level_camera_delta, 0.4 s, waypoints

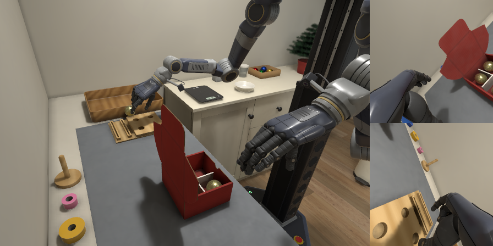R -183 452 870, -39 91 13, -60 -14 -79, 44, tips 15 6 125, 15 87 125, 7 44 74, -10 40 66, -21 39 60. L 177 299 352, -23 97 -12, 94 25 22, 96, tips 15 12 123, 21 -106 124, 4 -106 125, -13 -107 122, -28 -104 102. Base. Camera 545, 1 51 86, 100 -3 0

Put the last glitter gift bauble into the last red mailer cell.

R449498575474543495501t500500500i500501500m500500500r500500500l500500500 L500500500 B500500500
